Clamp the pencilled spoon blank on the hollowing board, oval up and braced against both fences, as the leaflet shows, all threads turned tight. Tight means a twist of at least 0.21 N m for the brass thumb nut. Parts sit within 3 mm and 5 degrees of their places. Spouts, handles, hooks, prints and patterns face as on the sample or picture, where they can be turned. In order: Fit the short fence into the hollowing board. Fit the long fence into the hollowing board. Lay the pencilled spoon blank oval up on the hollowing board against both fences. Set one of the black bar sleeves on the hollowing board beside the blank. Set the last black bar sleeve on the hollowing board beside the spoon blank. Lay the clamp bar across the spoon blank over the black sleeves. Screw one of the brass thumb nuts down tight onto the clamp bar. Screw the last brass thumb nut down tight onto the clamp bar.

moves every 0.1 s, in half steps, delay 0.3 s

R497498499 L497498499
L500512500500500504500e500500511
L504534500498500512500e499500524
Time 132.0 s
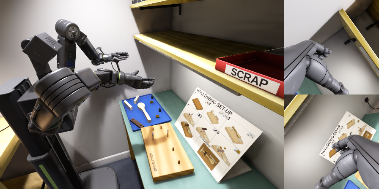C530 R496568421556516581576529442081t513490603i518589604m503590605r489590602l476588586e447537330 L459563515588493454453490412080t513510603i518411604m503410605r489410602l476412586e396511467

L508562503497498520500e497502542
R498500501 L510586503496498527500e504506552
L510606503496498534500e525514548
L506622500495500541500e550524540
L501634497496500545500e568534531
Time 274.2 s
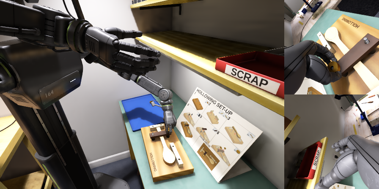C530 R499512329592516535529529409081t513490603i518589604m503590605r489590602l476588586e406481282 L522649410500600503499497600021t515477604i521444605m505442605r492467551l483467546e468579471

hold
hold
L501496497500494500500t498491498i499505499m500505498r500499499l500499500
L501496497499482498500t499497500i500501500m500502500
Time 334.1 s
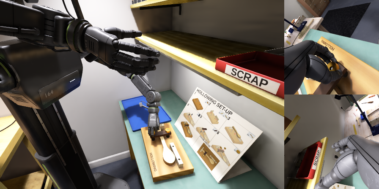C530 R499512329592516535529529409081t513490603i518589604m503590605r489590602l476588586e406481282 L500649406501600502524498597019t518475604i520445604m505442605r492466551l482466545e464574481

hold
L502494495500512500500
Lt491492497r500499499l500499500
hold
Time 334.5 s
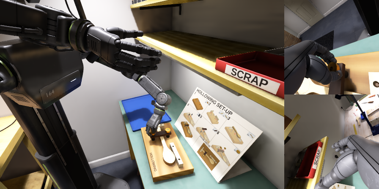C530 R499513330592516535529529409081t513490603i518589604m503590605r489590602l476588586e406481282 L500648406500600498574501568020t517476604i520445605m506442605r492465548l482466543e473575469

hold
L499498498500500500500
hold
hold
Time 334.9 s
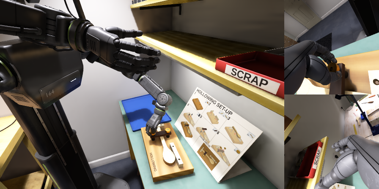C530 R499512330592516535529529409081t513490603i518589604m503590605r489590602l476588586e406481282 L500648407500600499575501566020t515477604i520446605m506442605r492465548l482465543e473575468

hold
L502496493499494498500t495492498m500507498r500499499
L503494490499482498500t498497499i500500499m500503499
L504494490499444498500t501500500i500499500m500499500r500501500
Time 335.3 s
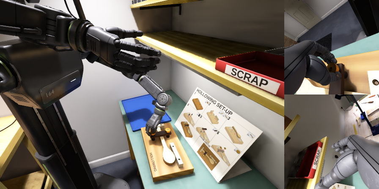C530 R499512330592516535529529409081t513490603i518589604m503590605r489590602l476588586e406481282 L500649407500600499575501566020t514477604i520446604m506442605r492465547l482465543e473575469

L503496492499402498500t500501500r500501501
L502496495500370500500t499501500i500498501m499499500
L502496499500354500500t498502500i500499500m500498500
L497496499496350500500i500499500e430500568
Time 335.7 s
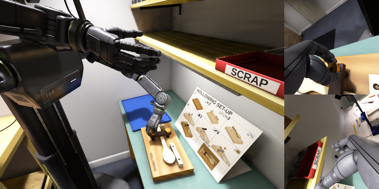C530 R499512330592516535529529409081t513490603i518589604m503590605r489590602l476588586e406481282 L500648406501600500557500582024t516479604i520444605m506440606r492465547l482465543e470575473

L494494496493348498500e404536546
L495494493493348498500i499501499
L500492494492348497500e354606478
L504494500496344495500t500501500i499499500r500500502l500500501
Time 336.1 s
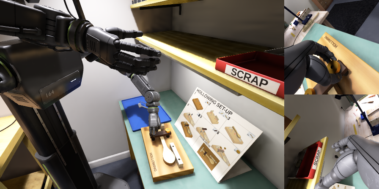C530 R499512329592516535529529409081t513490603i518589604m503590605r489590602l476588586e406481282 L501649406500600502492498600028t514480604i521441605m506438606r492465548l482465543e464573482

L505494507499340496500t499501500i500498501r500502503l501502503
L503496512501338497500t499501500i500498501
L500498511501346497500r500501502l500502502
L497498508502388499500l500500501
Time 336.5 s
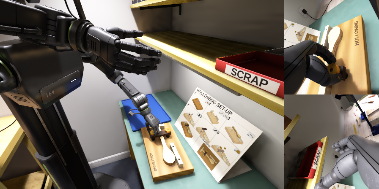C530 R499512330592516535529529409081t513490603i518589604m503590605r489590602l476588586e406481282 L500648404499600499423500563029t514481604i520441605m506438606r492465549l482465544e444587482

L495500504502434499500i500499500m499500499r500499503l500500501
Lt500501500l500500501
Lr500499503l500500501
Lr500500502l500500501
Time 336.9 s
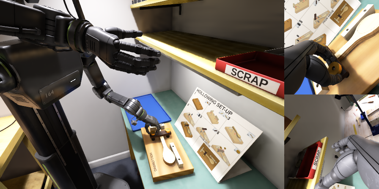C530 R499512329592516535529529409081t513490603i518589604m503590605r489590602l476588586e406481282 L501648405501600499400501494030t513482604i520440605m506438606r492466551l482467546e424602460

L496498501l500500501
Lt500498500i500503500m500502500l500500503
L498498501500506500500t500495500i500505500m500504500
L498498501500518500500e513492527
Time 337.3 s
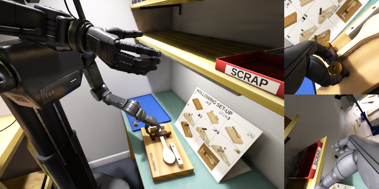C530 R499512329592516535529529409081t513490603i518589604m503590605r489590602l476588586e406481282 L501648406501600499401501486031t513483604i520439605m505438605r492466555l482467547e422604456

L499500503502556499500t500496500i500500499m500504500
L499500503502598499500t500501500i500502499m501500500
L499500503501630497500t500496499i500504499m500502499l500500499e600418643
L498498501500646500500t500491498i499506500m500503499r499500498l500500498
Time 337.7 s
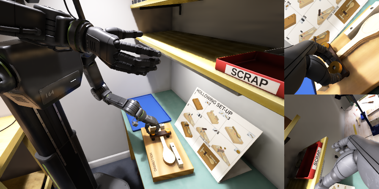C530 R499513329592516535529529409081t513490603i518589604m503590605r489590602l476588586e406481282 L501648405501600500400501496025t513479604i520441606m505441605r492466555l482467550e424602460

L497498503498652501500t500488497i499506499m500505498l501500498
L498498507499652503500r500500498l501500498
L504498511500648500500i500504499m500506499r500500498l501499498e644386538
L510496515499644498500r500500498
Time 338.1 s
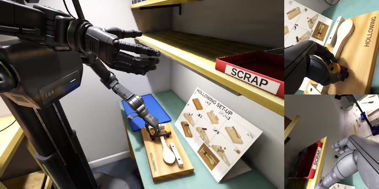C530 R499512330592516535529529409081t513490603i518589604m503590605r489590602l476588586e406481282 L500648404501600501424501565022t513478604i519446605m505442605r491466554l482467549e441589480

L511496511497644499500t497491498r500500498l500500498
L510494504496648500500t495492498r500500498l500500498
L509494501494652500500t493493499i499504499m499507498r500500498
L506494498494650502500r500500498l500500498e571506403
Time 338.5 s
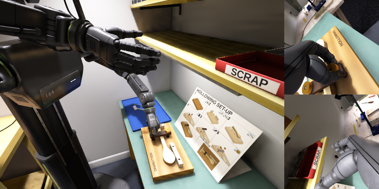C530 R499512329592516535529529409081t513490603i518589604m503590605r489590602l476588586e406482282 L500649406501600502494498600019t518475603i520446605m506442605r492466551l482466547e461575483

L505494496496614501500
L505494496496568501500t493492498r500499498l500500498
hold
hold
